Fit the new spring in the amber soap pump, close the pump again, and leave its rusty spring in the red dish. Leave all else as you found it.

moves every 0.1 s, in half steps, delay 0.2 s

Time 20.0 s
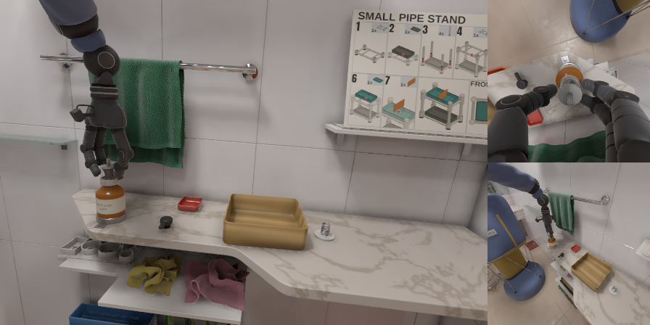C514 R416553414500600500414500552041t500468677i515531678m485531678e438425313

R497498501500580500500
R497500501500560500500
R496500502500530500500
R496498502500508500500
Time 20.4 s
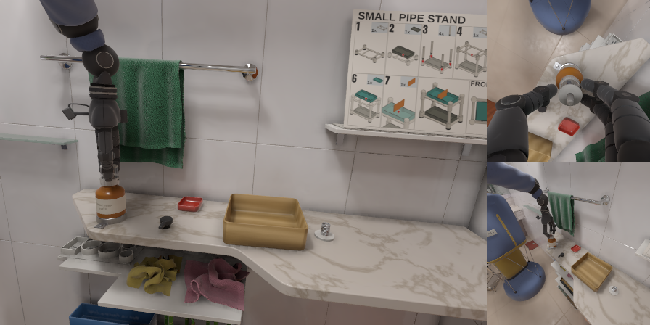C514 R415553413500600500465500594041t500468677i515531678m485531678e442430313

hold
hold
Rt500505500i500494500m500494500
hold
Rt500505500i500494500
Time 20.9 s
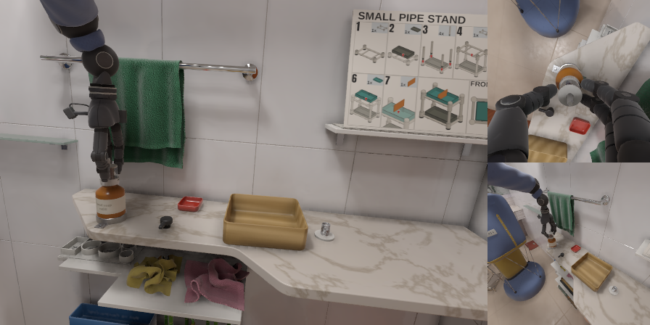C514 R415553413500600500478500598041t500468677i515531678m485531678e443431313

Rt500505499i500496499m500496499
Rt500513495i500490496m500489496
Rt500519493i500485495m500485495
R499498502500490500500t500516494i500488496m500487496
R499496502500466500500t500516495i500487496m500486496e490488500
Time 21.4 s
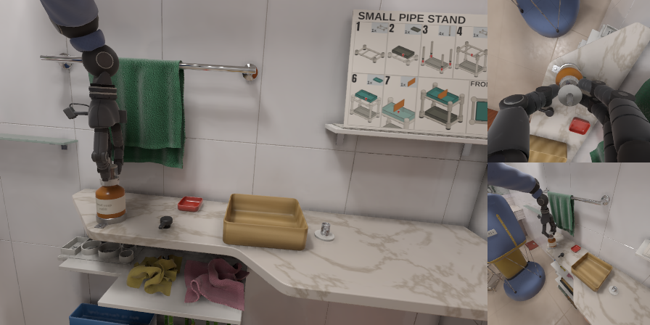C514 R415553413500600500478500598031t500473676i515526678m485526678e443431313

R499496502500440500500
R499498502498418499500
R501498503498406499500i500488497m500487496e478474504
R501496503500402500500t500515495i500489497m500488496
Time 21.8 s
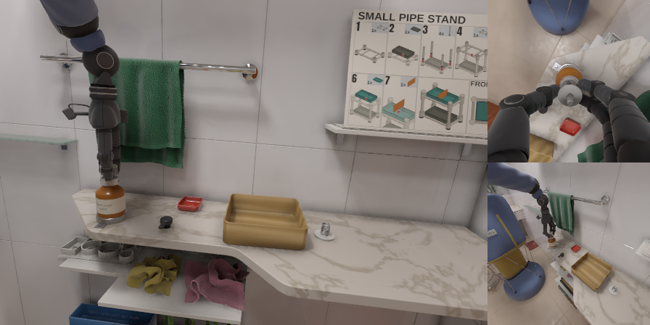C514 R415553413500600500455500589030t500473676i515525678m485525678e442429313

R501496503500402500500t500514496e474472502
R501498503500400500500i500490497m500489497
R498498503501402498500t500513496e472472505
R498496503501402498500t500512496i500491497m500490497
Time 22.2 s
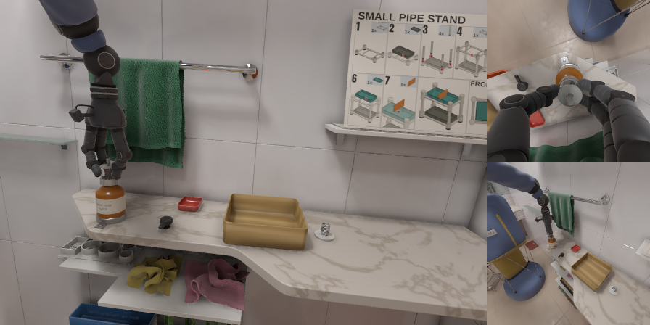C514 R416553414499600500408500538030t500473676i515525678m485526678e436423313

R498498503498402499500t500511496
R498498503498402499500e470474509
R497498505500402500500i500492497m500491497
R498496503500400500500i500491497m500490497e469474506
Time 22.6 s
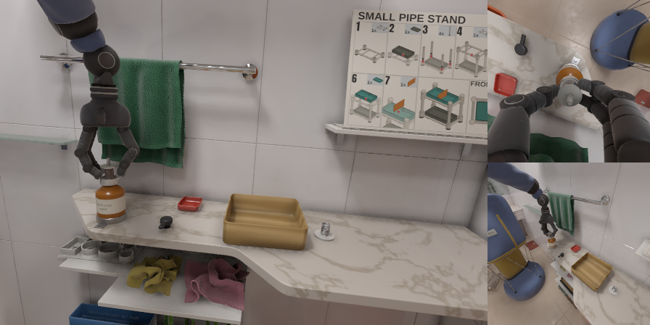C514 R416553414500600500406500467030t500473676i515525678m485526678e431417315

R496496502500398500500t500512496i500490497m500489497
R495498504501398498500t500514495i500488496m500488496e464472507
R496498502501398498500
R494496501500396500500
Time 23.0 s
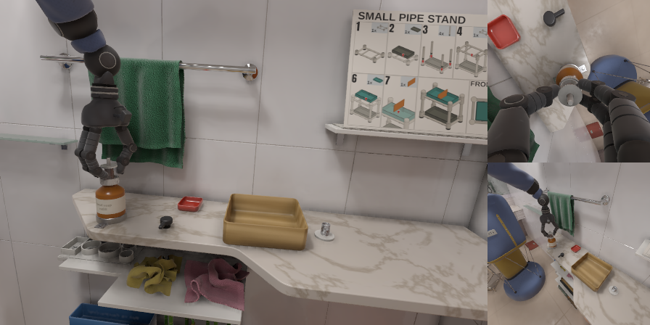C514 R416553414500600500453500412030t500473676i515525678m485526678e423411316

R494496501500396500500m500487497e464476510
R494496501500398500500t500515495
R494496501500396500500m500487496
R496496499500398500500i500488497e463478511
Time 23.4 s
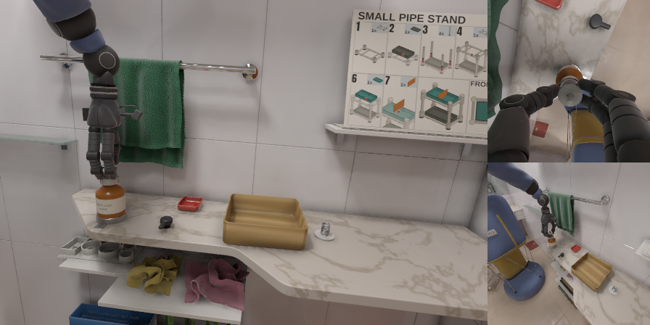C514 R415553414500600500527500404030t500473676i515525678m485526678e415406318

R496496499500412500500
R496498499500428500500
R497498501500456500500t500513496i500489497m500488497
Rt500512496
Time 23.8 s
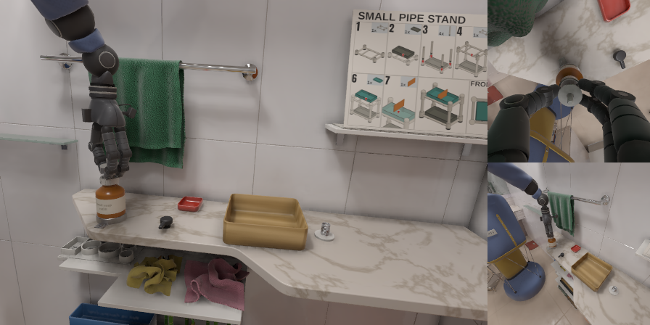C514 R415553414500600500584500446030t500474676i515525678m485526678e407401321

Rm500489497
Ri500490497
Rt500509497i500492498m500491497
Rt500503499i500497499m500497499
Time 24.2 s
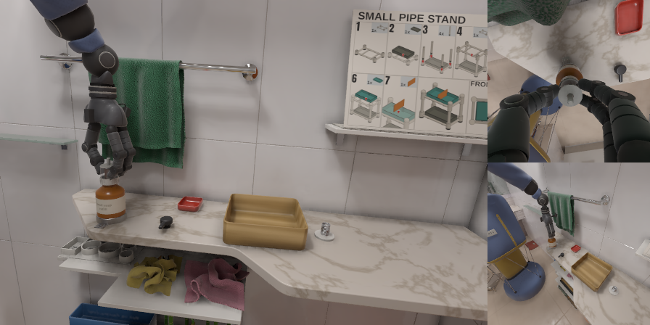C514 R415553414500600500593500464030t500474676i515526678m485526678e405400321

Rt500499500i500501500m500501500
Rt500498500i500502500m500502500
Rt500497500i500503500m500503500
Rt500496500i500504500m500504500
Rt500498500
Rt500499500
R498498499500502500500t500499500
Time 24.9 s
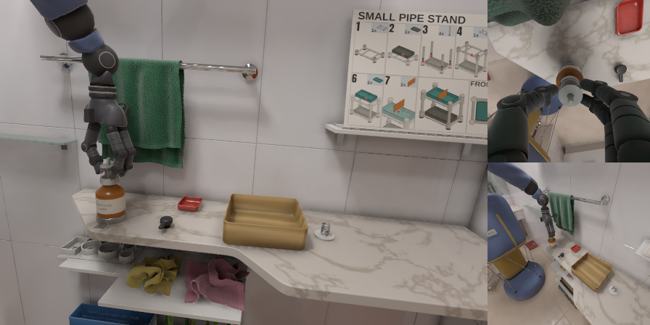C514 R415553414500600500593500463039t500469676i515530678m485530678e405400321

R499498502500524500500
R499498502500552500500e518510495
R499498502500576500500
R499498502500592500500
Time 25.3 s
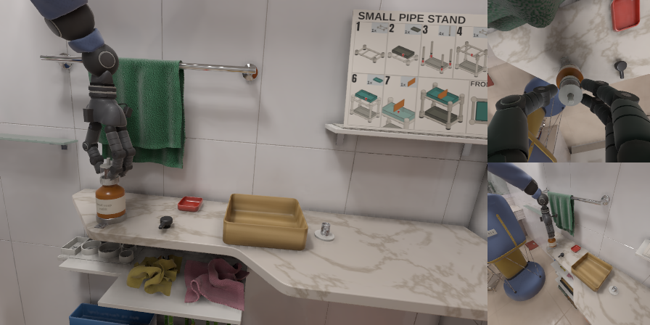C514 R415553414500600500590500457041t500468676i515531678m485532678e406400321

R501498503500602500500e541524489
R501500503500604500500
R499498502500604500500
R500498500500604500500e537526492
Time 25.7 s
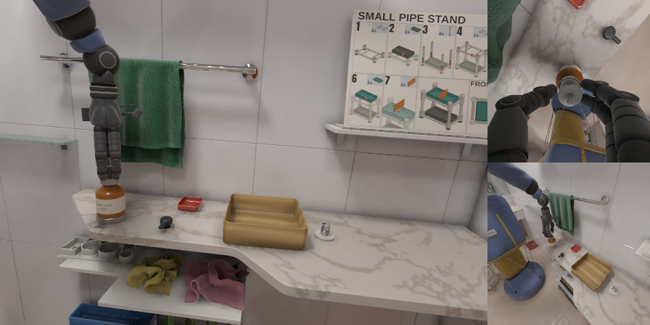C514 R415553414500600500537500407041t500468676i515531678m485532678e413404318

R500498500500602500500
R499498502498602499500
R498500499498602499500e534530496
R498500499500600500500
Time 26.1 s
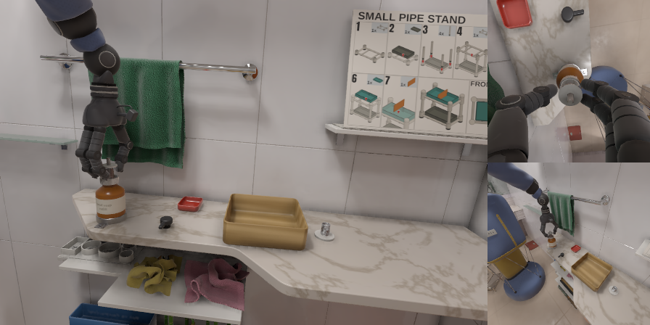C514 R415553414500600500462500407041t500468676i515531678m485532678e422410316

R498500499500598500500e532528493
R500498500500598500500
R498498499500598500500e528526498
R498498499500600500500
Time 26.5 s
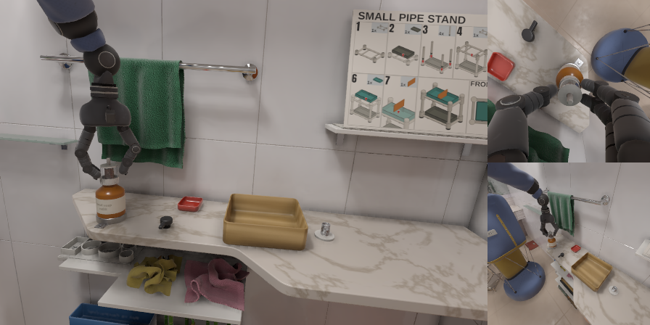C514 R416553414500600500409500457041t500468676i515531678m485532678e429416314

R498498499500598500500
R497500501500598500500e528530498
R497500501500598500500
R496498499500598500500e524528500
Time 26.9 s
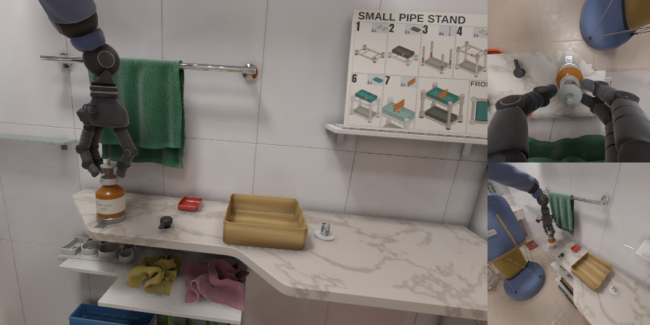C514 R416553414500600500404500530041t500468676i515531678m485532678e435422313

R496498499500600500500
R496500499500590500500e520526499
R497500501499578502500
R496498502500554500500
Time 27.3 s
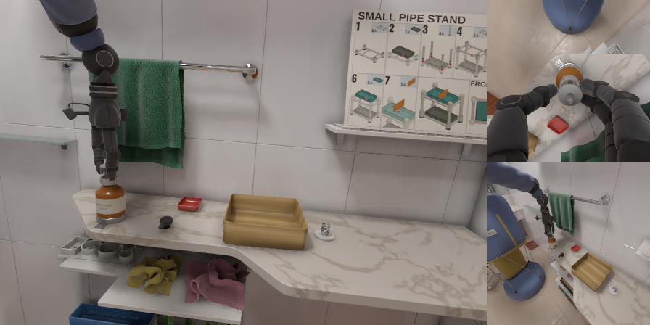C514 R415553413500600500449500586041t500468676i515531678m485532678e441428312

R496498502500524500500
hold
hold
hold
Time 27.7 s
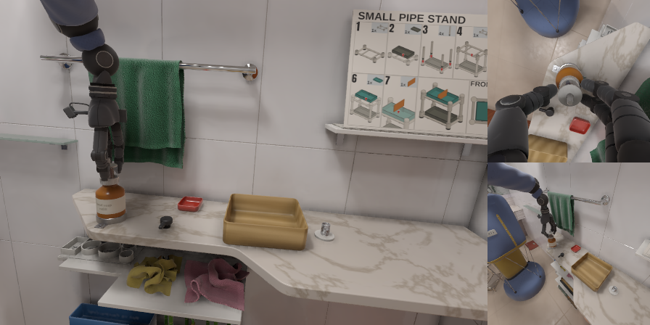C514 R415553413500600500479500598041t500468676i515531678m485532678e443431312

Rt500504501i500494500m500494500
hold
Rt500505500
Rt500507497i500495498m500494498
R500498500500486500500t500511496i500492497m500491497
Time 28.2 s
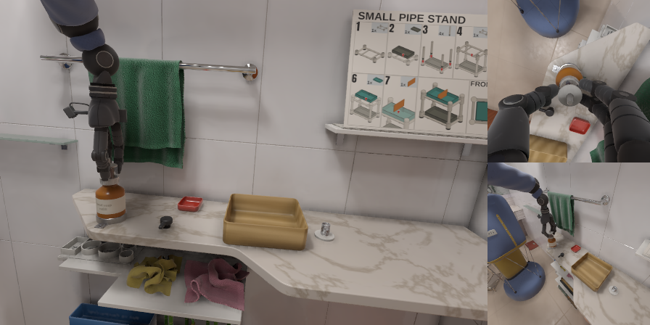C514 R415553413500600500478500598034t500471677i515527678m485528679e443431312

R500498500500460500500t500509497m500492498e490488500
R499496502498434499500t500510497i500492498m500492498
R499496502499414497500t500511496i500490497m500490497
R501498503500404500500e478474500
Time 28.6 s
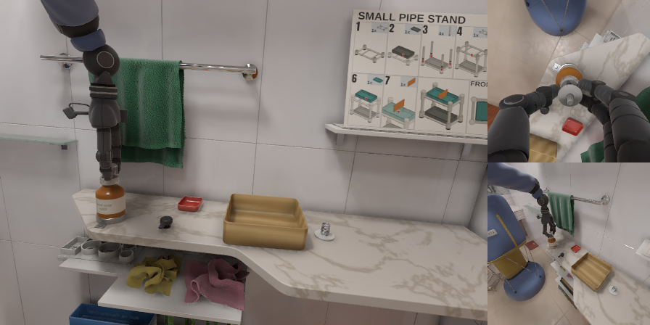C514 R415553413500600500459500591031t500473676i515526678m485527678e442430312

R501496503500402500500t500512496m500490497
R501496503500402500500
R501496503500402500500e473472504
R498496503498402499500
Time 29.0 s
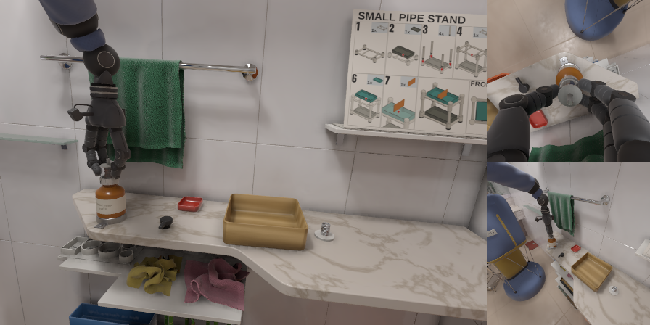C514 R416553414500600500410500543030t500473676i515526678m485526678e437424313

R498496503499400497500
R498496503501402498500e473474504
R498494503500402500500
R498494503500402500500e469472506
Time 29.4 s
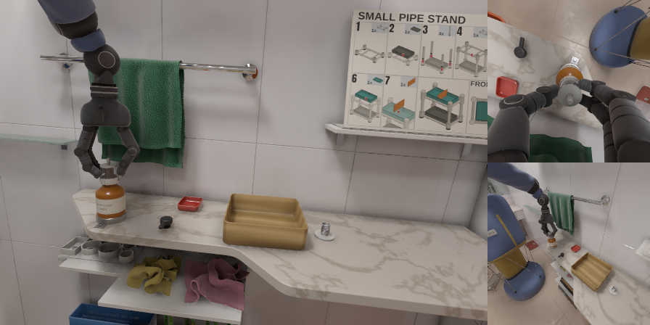C514 R416553414500600500404500472030t500473676i515526678m485526678e432418314

R498494503500400500500
R496492502501400498500
R496492502501400498500e465472505
R496492502500400500500e461470507
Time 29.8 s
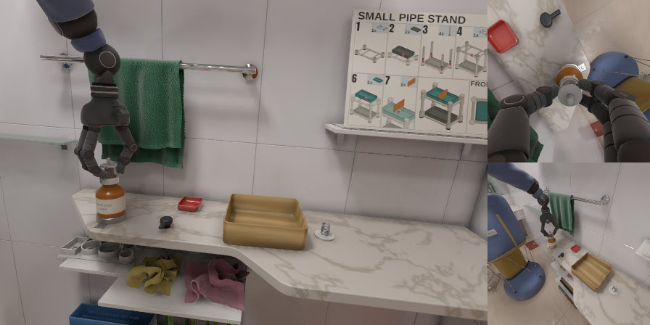C514 R416553414500600500448500415030t500473676i515526678m485526678e425412315

R496492502500398500500e461472507
R496492502501398498500e462474506
R496492499501396498500e461474507
R496492499500396500500e463476508
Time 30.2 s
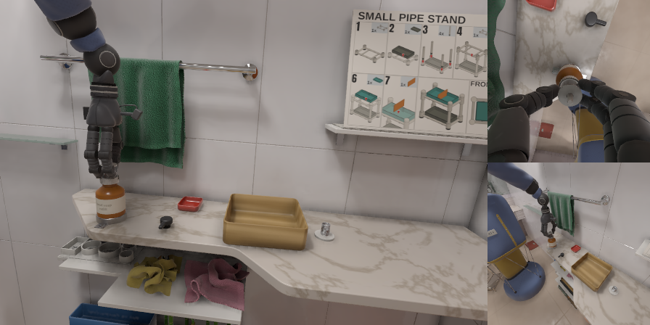C514 R415552414500600500520500402030t500473676i515526678m485526678e417406317

R496492499500398500500e463478508
R496492499500412500500
R497492501500432500500
R498498499500460500500
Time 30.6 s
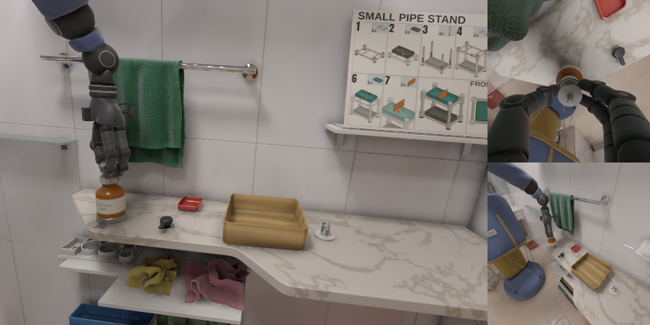C514 R415552414500600500582500442030t500473676i515526678m485526678e408401320

hold
hold
R499498502
R499496502
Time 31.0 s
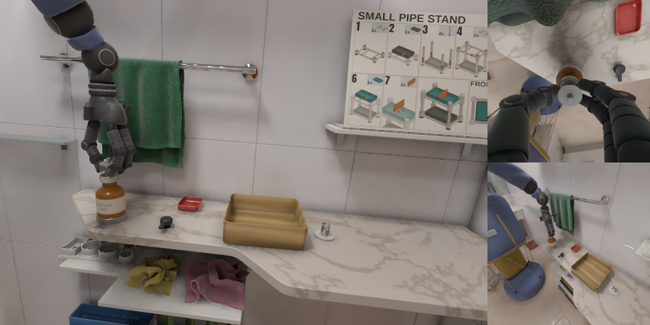C514 R415552414500600500593500464030t500473676i515526678m485526678e405399320

R497486501
R497472501
R497460501
R497454501
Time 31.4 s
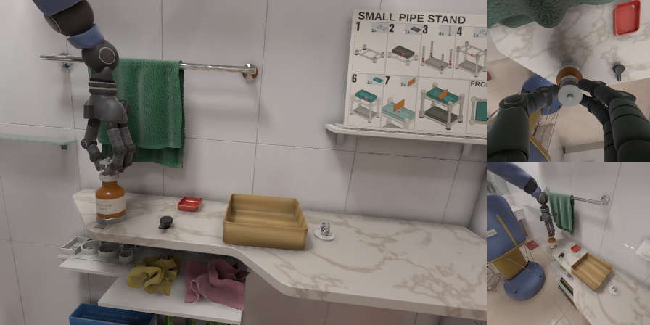C514 R415550414500600500593501464030t500473676i515526678m485526678e404399320

R497446501e475480480
R497442501
R497448501
R499462502
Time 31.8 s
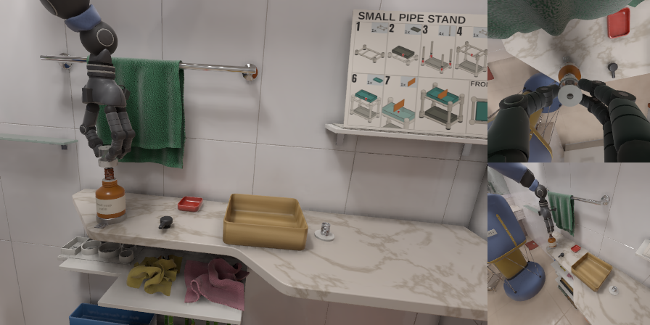C514 R415539414500600500593500464030t500473676i515526678m485526678e400395315

R499480502
hold
R499498502
hold
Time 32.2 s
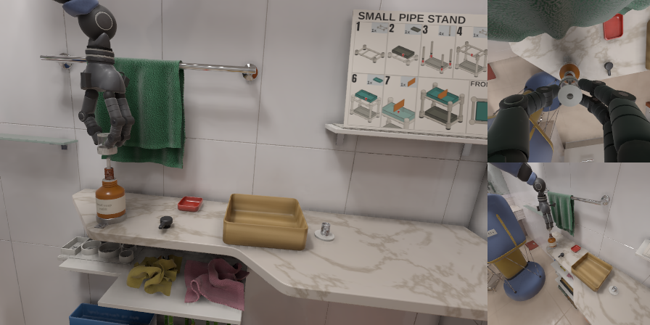C514 R415533414500600500593500464030t500473676i515526678m485526678e397392312

R497498501
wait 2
R498500499
hold
R497498501
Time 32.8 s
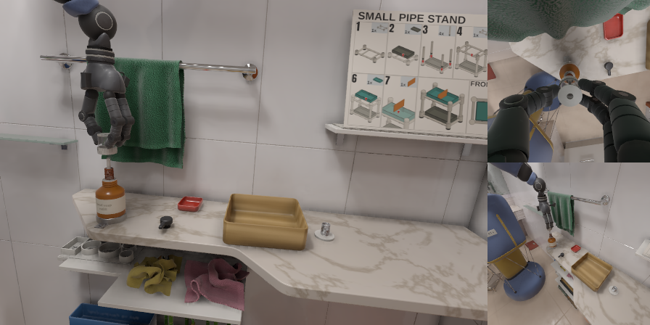C514 R415533414500600500593500464030t500473676i515526678m485526678e397392312

hold
hold
R501486491500504500500
R510478482500510500500
R532492481500518500500
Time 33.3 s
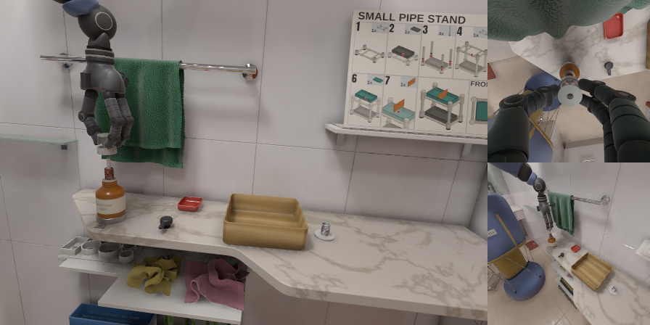C514 R415533414500600500593500464030t500473676i515526678m485526678e397392312

R553516486500528500500
R562544494498542499500
R562564498498552499500e559540523
R548578504500556500500e566548528
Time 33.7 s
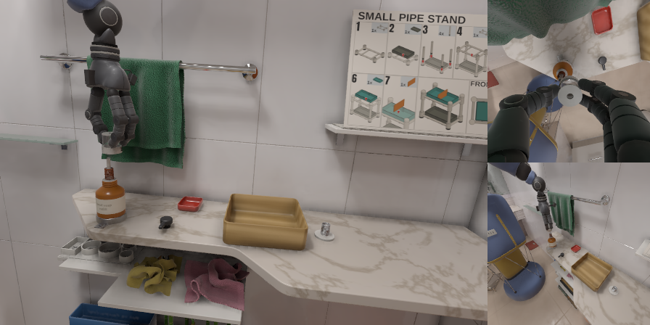C514 R421532410499600501587501452030t500473676i515526678m485526678e400393308

R537582506501558498500
R527586506499558497500
R523588509499556497500
R518592510501550498500
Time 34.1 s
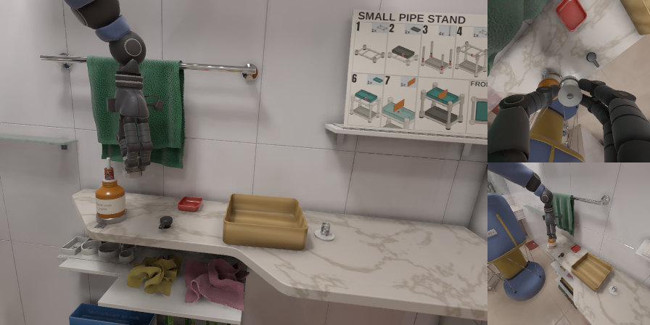C514 R433548410499600500561501421030t500473676i515526678m485526678e414403313

R513590509501542498500e555564533
R507578507501530498500e541552533
R503558507501516498500
R499538504501506498500
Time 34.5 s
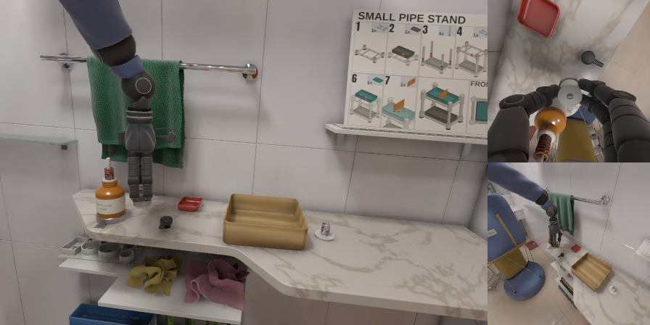C514 R438568412499600500528500404030t500473676i515526678m485526678e428416319

R497526501t500511497
R497512501
R499502502500500500500
hold
